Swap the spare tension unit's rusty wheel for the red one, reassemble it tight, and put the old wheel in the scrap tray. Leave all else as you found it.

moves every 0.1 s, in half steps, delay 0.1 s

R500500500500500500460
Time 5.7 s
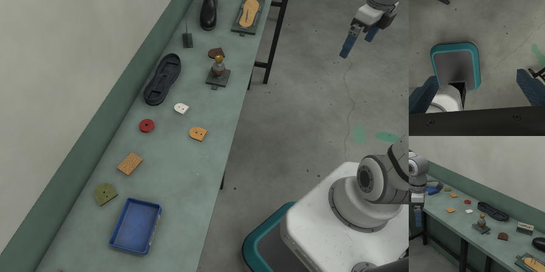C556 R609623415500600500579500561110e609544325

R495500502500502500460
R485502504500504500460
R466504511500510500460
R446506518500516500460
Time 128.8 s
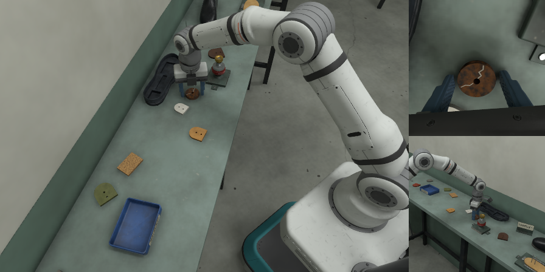C556 R486681425500600499599500511062e550581371

hold
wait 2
R500496500
R500484500
R500466500
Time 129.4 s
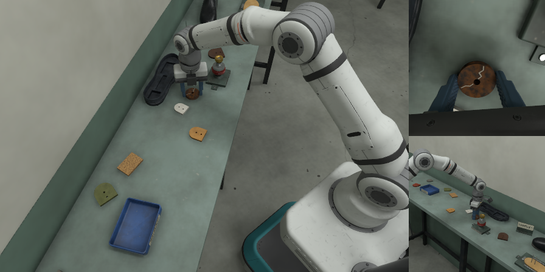C556 R486681425500600499599500511051e550581371

R500436500
R500410500
R499392497
R498392490500496500500
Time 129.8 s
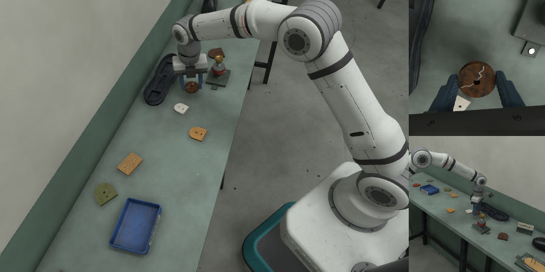C556 R486670425500600499599500511051e552577369

R493412471500492500500
R487440450500486500500
R481468424500478500500
R478488402500472500500
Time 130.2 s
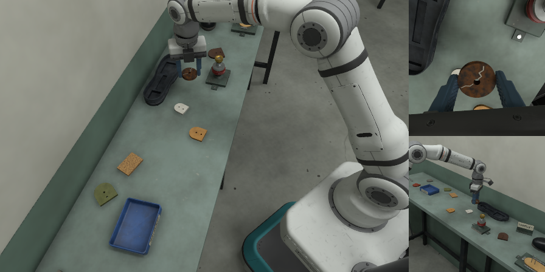C556 R485653420500600500599500516051e555571364

R474496387500468500500
R471498384500466500500
R471498384498466499500
R471498384498466499500
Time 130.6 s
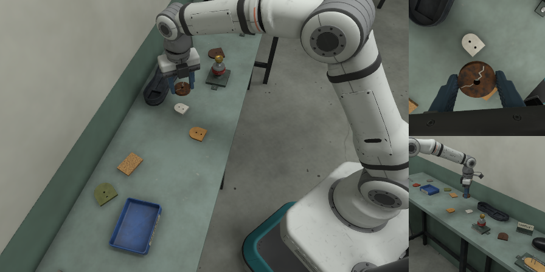C556 R481651402500600500594500534051e556565353

R472498382498466499500
R472498382499466502500
R471498384499466502500
R471496384500466500500
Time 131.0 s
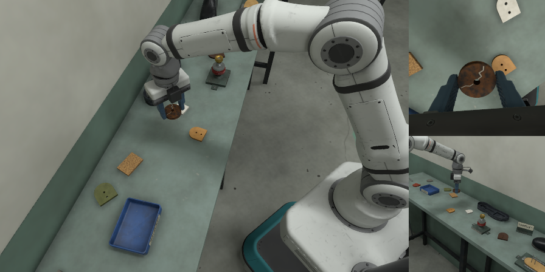C556 R474651375500600500582500558051e555562342

R471498384498466499500
R472498382498466499500
R473498385499468502500
R471498384499468502500
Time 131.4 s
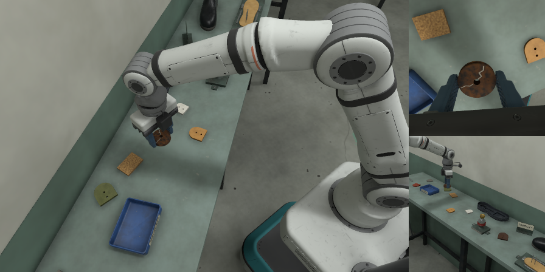C556 R469651355500600500568500574051e553561333

R471498384500466500500
R471498384498466499500
R472498382500466500500
R472500387499468502500
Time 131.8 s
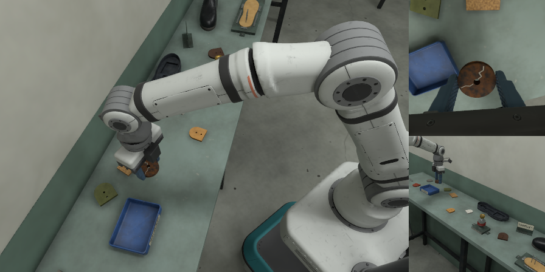C556 R462651328500600500546500589051e550563324

R476514397500470500500
R478532416498476499500
R485556441498482499500
R492570464499490502500
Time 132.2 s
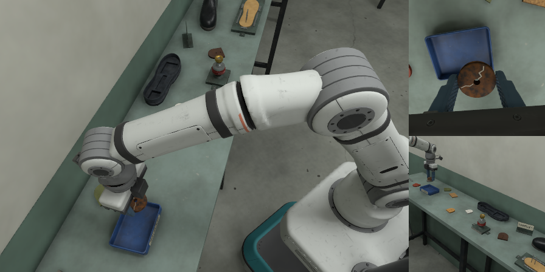C556 R458653309500600500529500596051e545567315

R498564484499494502500
R500544496
R500520500
R500506500
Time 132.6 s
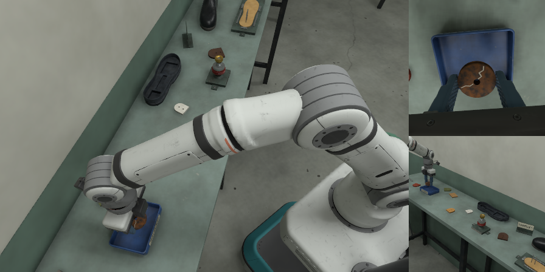C556 R456666303500600499522501598051e541571313

hold
hold
hold
R496512498
R490526498
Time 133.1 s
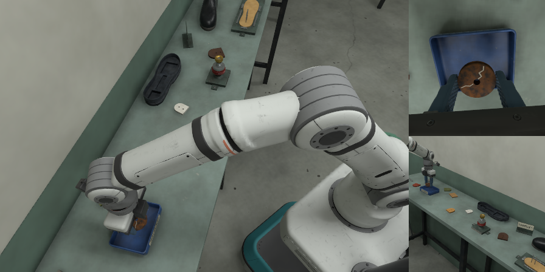C556 R456667303500600499522501598051e540571313

R491546496
R495554498
R501548498
R500532500
